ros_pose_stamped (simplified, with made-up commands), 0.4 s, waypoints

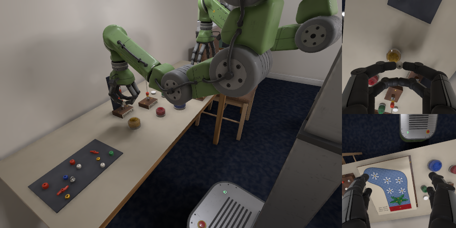R 451 -247 206, 0 0 -100, 0 100 0, 126, tips 18 -74 147, 18 74 147, -18 74 147, -18 -74 147. L 524 213 121, 0 0 -100, 86 50 0, 9, tips 18 13 131, 18 -12 130, -18 -6 130, -18 6 130. Base. Camera -62 567 495, 57 -61 -55, -74 -67 -2
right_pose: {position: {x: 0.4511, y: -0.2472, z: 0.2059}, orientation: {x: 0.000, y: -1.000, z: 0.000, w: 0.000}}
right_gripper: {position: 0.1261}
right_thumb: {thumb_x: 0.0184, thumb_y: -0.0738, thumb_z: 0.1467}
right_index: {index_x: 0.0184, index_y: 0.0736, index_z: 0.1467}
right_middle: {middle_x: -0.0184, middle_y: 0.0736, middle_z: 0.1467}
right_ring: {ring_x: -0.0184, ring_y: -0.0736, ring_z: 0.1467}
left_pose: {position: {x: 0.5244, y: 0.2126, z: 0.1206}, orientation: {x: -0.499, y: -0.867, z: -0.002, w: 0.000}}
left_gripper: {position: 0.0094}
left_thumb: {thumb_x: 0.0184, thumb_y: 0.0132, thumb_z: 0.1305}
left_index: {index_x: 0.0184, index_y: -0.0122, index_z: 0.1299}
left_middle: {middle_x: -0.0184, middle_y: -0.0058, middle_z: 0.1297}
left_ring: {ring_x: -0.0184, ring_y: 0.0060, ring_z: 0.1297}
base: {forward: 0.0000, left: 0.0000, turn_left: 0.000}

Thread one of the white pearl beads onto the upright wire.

right_pose: {position: {x: 0.4511, y: -0.2473, z: 0.2060}, orientation: {x: 0.000, y: -1.000, z: 0.000, w: 0.000}}
left_pose: {position: {x: 0.5476, y: 0.1151, z: 0.1558}, orientation: {x: -0.563, y: -0.826, z: -0.001, w: 0.002}}
left_gripper: {position: 0.0000}
left_thumb: {thumb_x: 0.0184, thumb_y: 0.0098, thumb_z: 0.1278}
left_index: {index_x: 0.0184, index_y: -0.0060, index_z: 0.1269}
left_middle: {middle_x: -0.0184, middle_y: -0.0005, middle_z: 0.1270}
left_ring: {ring_x: -0.0184, ring_y: 0.0007, ring_z: 0.1270}
